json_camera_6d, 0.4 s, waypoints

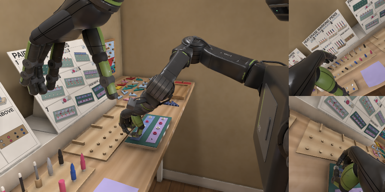R -46 140 782, -1 94 34, -76 -22 61, 2, tips 17 34 106, 18 58 107, 6 44 68, -10 41 61, -21 40 55. L -104 -13 351, 1 94 34, 94 11 -31, 96, tips 15 12 123, 21 -106 124, 4 -106 125, -13 -107 122, -28 -104 102. Base. Camera 435, 0 -94 -34
{"right": {"position": [-0.046, 0.140, 0.782], "rotation": [-0.647, 0.253, -0.719, -0.762, -0.223, 0.608], "gripper": 0.002, "thumb": [0.017, 0.034, 0.106], "index": [0.018, 0.058, 0.107], "middle": [0.006, 0.044, 0.068], "ring": [-0.010, 0.041, 0.061], "little": [-0.021, 0.040, 0.055]}, "left": {"position": [-0.104, -0.013, 0.351], "rotation": [0.332, -0.326, 0.885, 0.943, 0.110, -0.314], "gripper": 0.096, "thumb": [0.015, 0.012, 0.123], "index": [0.021, -0.106, 0.124], "middle": [0.004, -0.106, 0.125], "ring": [-0.013, -0.107, 0.122], "little": [-0.028, -0.104, 0.102]}, "base": [0.000, 0.000, 0.000]}

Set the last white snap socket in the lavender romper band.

{"right": {"position": [0.012, 0.139, 0.787], "rotation": [-0.549, 0.283, -0.786, -0.836, -0.186, 0.517], "gripper": 0.000, "thumb": [0.018, 0.035, 0.106], "index": [0.018, 0.056, 0.107], "middle": [0.006, 0.044, 0.068], "ring": [-0.010, 0.041, 0.062], "little": [-0.021, 0.040, 0.055]}, "left": {"position": [-0.104, -0.013, 0.351], "rotation": [0.332, -0.324, 0.886, 0.943, 0.111, -0.313], "gripper": 0.096, "thumb": [0.015, 0.012, 0.123], "index": [0.021, -0.106, 0.124], "middle": [0.004, -0.106, 0.125], "ring": [-0.013, -0.107, 0.122], "little": [-0.028, -0.104, 0.102]}, "base": [0.000, 0.000, 0.000]}
